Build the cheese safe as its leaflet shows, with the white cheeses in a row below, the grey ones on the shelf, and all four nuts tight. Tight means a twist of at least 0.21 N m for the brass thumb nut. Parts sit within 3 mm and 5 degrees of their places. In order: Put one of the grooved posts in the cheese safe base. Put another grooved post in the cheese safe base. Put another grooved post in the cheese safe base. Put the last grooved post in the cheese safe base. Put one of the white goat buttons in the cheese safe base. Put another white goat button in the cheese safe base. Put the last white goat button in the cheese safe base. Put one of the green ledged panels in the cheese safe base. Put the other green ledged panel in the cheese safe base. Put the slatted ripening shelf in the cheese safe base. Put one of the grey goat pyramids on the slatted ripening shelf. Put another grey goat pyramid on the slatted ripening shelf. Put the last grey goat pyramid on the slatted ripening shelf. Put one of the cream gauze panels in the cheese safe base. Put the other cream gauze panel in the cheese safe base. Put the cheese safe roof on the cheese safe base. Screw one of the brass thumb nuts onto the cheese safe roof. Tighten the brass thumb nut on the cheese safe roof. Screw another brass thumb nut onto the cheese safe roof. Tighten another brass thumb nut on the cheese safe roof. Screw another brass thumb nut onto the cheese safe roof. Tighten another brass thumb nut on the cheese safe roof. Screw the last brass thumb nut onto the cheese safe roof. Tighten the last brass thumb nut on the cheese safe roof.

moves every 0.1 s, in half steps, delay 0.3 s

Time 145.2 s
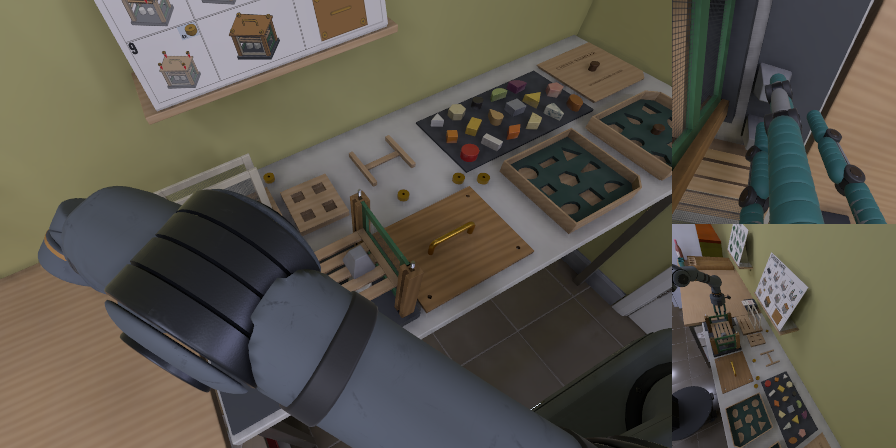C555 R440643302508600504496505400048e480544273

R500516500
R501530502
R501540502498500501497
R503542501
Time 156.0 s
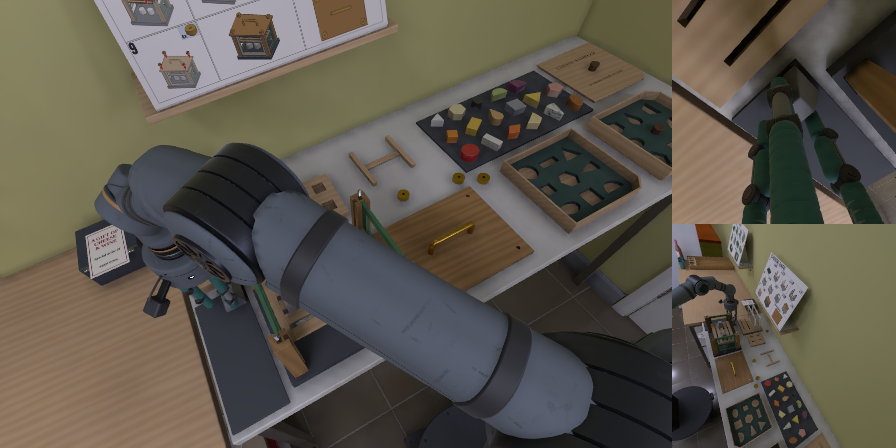C555 R431655321499600500589501546041e476554293

R502432499500520500500
R500412500499530498500
R500400500499536498500
R501396502502540499500
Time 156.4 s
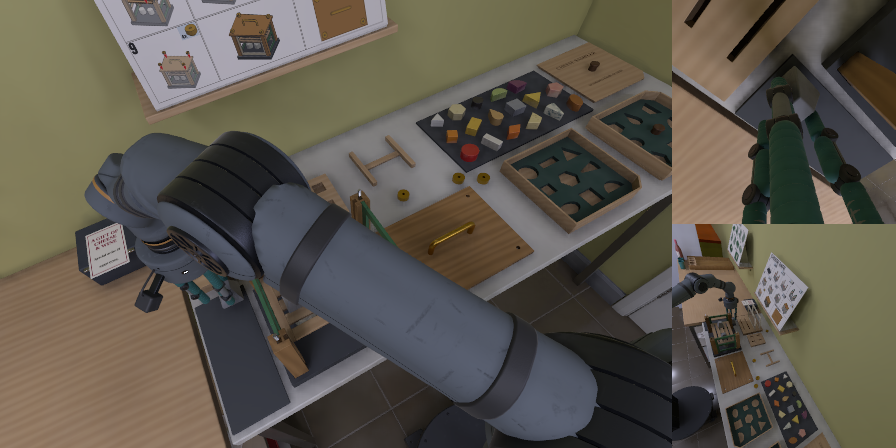C555 R431649321499600500590501543041e477550293

R500394500502540499507
R499394498499540498500
R503398501499540498500
R508402502499540498500
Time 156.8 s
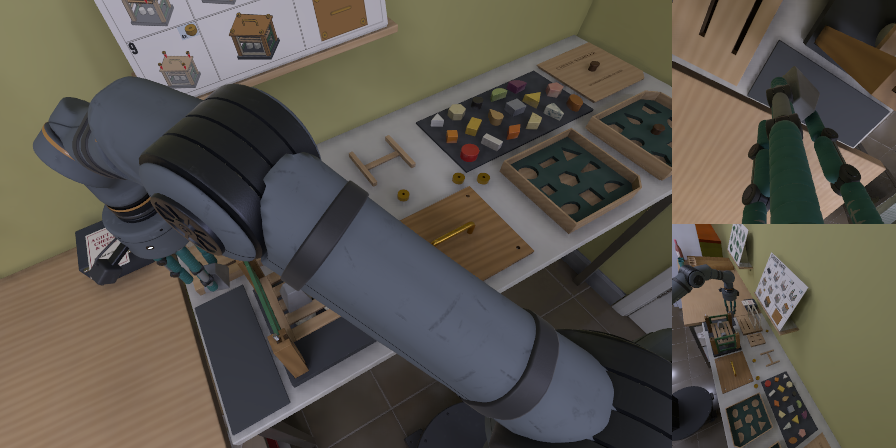C555 R431628321499600500598501518041e480540291

R524420501499540498500
R546442501499540498500e532460486
R574468500499540498500e550448470
R594486498499540498500e563442461
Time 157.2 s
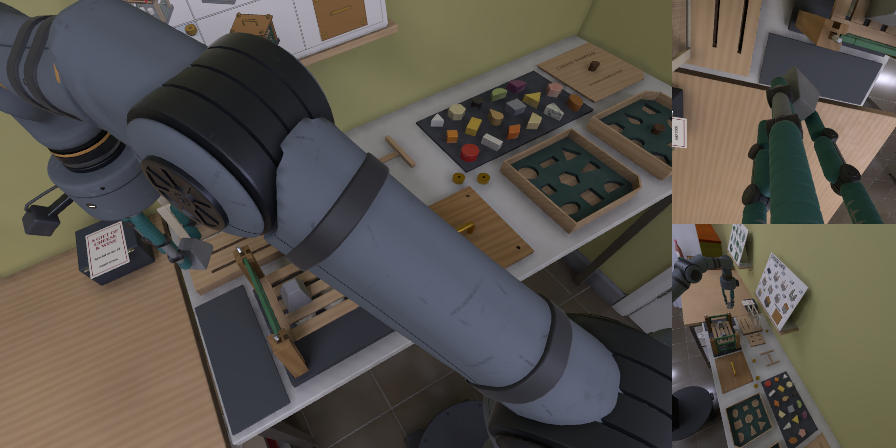C555 R431606321499600501599501489041e483533291

R604496499501540497500
R607500499501540497500
R603508500501540497500
R595518500499540496500
